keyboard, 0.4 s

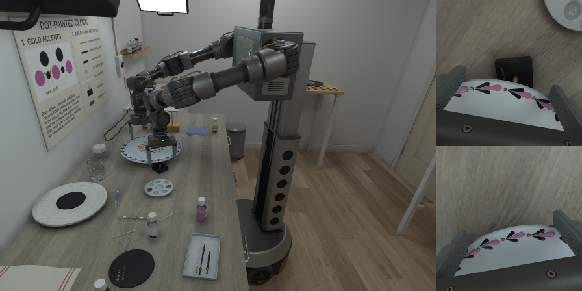R -393 625 1303, -1 100 2, 85 0 52, 110. L -234 625 1044, 1 100 -2, -85 -1 -52, 110. Base. Camera 1436, 2 46 89, 100 -5 0

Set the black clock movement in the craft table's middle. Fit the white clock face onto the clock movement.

R> d31 s61 x1 L> d32 s60
